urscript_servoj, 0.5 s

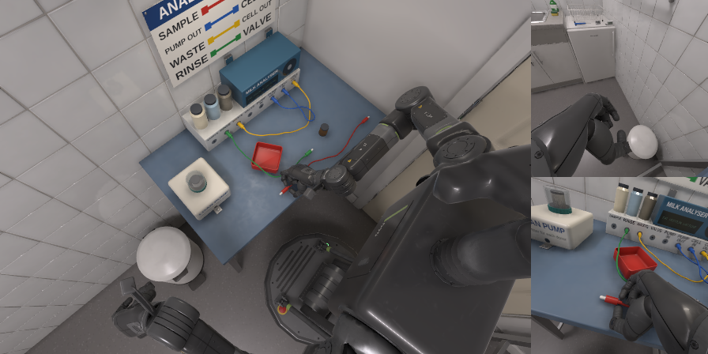R joints 35 50 -90 125 -10 -69 120, 328 -118 -4, 15 36 -92, 96 -29 4, 6, tips 18 32 106, 18 62 108, 6 43 74, -10 40 66, -22 39 60. L joints 9 23 14 131 7 -105 83, 420 382 199, 53 -28 -80, -25 -95 17, 9, tips 18 -30 107, 17 -65 108, 6 -44 74, -10 -40 66, -21 -39 60. Torso joints 370. Base. Camera 180 211 958, 22 -30 -93, -79 -61 1
servoj([0.6127, 0.8656, -1.5720, 2.1802, -0.1734, -1.2015, 2.0871]) # right
rq_move(239) # right
set_thumb([0.018, 0.032, 0.106]) # right
set_index([0.018, 0.062, 0.108]) # right
set_middle([0.006, 0.043, 0.074]) # right
set_ring([-0.010, 0.040, 0.066]) # right
set_little([-0.022, 0.039, 0.060]) # right
servoj([0.1654, 0.4048, 0.2443, 2.2805, 0.1149, -1.8310, 1.4542]) # left
rq_move(230) # left
set_thumb([0.018, -0.030, 0.107]) # left
set_index([0.017, -0.065, 0.108]) # left
set_middle([0.006, -0.044, 0.074]) # left
set_ring([-0.010, -0.040, 0.066]) # left
set_little([-0.021, -0.039, 0.060]) # left
set_torso([0.370])
set_base([0.000, 0.000, 0.0000])

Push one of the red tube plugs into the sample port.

servoj([0.6155, 0.8643, -1.5659, 2.1831, -0.1648, -1.2094, 2.0889]) # right
rq_move(255) # right
set_thumb([0.018, 0.035, 0.107]) # right
set_index([0.019, 0.054, 0.108]) # right
set_little([-0.021, 0.039, 0.060]) # right
servoj([0.1663, 0.4049, 0.2440, 2.2801, 0.1148, -1.8315, 1.4541]) # left
set_thumb([0.017, -0.029, 0.106]) # left
set_index([0.017, -0.064, 0.108]) # left
set_middle([0.006, -0.044, 0.075]) # left
set_ring([-0.010, -0.041, 0.066]) # left
set_little([-0.021, -0.039, 0.059]) # left
